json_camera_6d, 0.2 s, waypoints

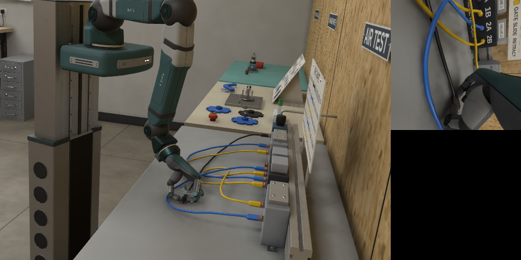R -36 211 1337, -15 93 -33, 99 13 -10, 9, tips 17 30 106, 18 63 106, 6 43 74. Base. Camera 582, 9 -96 -28
{"arm": {"position": [-0.036, 0.211, 1.337], "rotation": [0.049, 0.336, 0.940, 0.987, 0.127, -0.097], "gripper": 0.009, "thumb": [0.017, 0.030, 0.106], "index": [0.018, 0.063, 0.106], "middle": [0.006, 0.043, 0.074]}, "base": [0.000, 0.000, 0.000]}

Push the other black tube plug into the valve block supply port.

{"arm": {"position": [-0.037, 0.213, 1.338], "rotation": [0.045, 0.336, 0.941, 0.987, 0.133, -0.094], "gripper": 0.004, "thumb": [0.018, 0.033, 0.107], "index": [0.018, 0.060, 0.108], "middle": [0.006, 0.044, 0.075]}, "base": [0.000, 0.000, 0.000]}
